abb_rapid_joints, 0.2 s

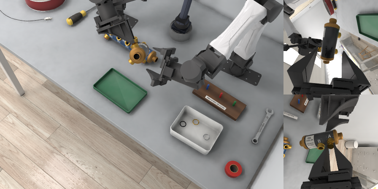R joints 25 -10 102 45 65 94, 344 -43 1046, 38 65 -66, 71 25 66, 17. L joints 17 1 120 -7 18 24, 344 38 991, -2 -99 -13, 68 8 -73, 75. Camera 940 320 1836, -46 -25 -85, -50 86 2
T_ROB_R: MoveAbsJ [25.1,-10.1,102.1,44.8,64.8,94.4], vmax, fine, tool0;
T_ROB_R: g_MoveTo 16.6;
T_ROB_L: MoveAbsJ [17.1,1.2,120.1,-6.8,17.7,24.0], vmax, fine, tool0;
T_ROB_L: g_MoveTo 75.0;

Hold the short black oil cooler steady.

T_ROB_R: g_MoveTo 6.6;
T_ROB_L: MoveAbsJ [20.6,1.3,120.9,-12.1,21.6,28.3], vmax, fine, tool0;
